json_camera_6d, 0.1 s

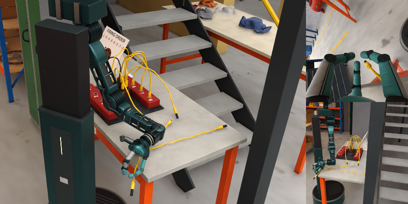R -114 306 1611, -48 85 -22, 34 41 85, 19, tips 0 -15 149, 16 9 151, -17 10 151. Base. Camera 1952, 6 -87 -50
{"arm": {"position": [-0.114, 0.306, 1.611], "rotation": [-0.810, -0.336, 0.481, 0.336, 0.406, 0.850], "gripper": 0.019, "thumb": [0.000, -0.015, 0.149], "index": [0.016, 0.009, 0.151], "middle": [-0.017, 0.010, 0.151]}, "base": [0.000, 0.000, 0.000]}

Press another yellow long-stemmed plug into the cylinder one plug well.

{"arm": {"position": [-0.113, 0.302, 1.611], "rotation": [-0.810, -0.336, 0.481, 0.336, 0.406, 0.850], "gripper": 0.025, "thumb": [0.000, -0.021, 0.152], "index": [0.018, 0.010, 0.153], "middle": [-0.019, 0.011, 0.152]}, "base": [0.000, 0.000, 0.000]}
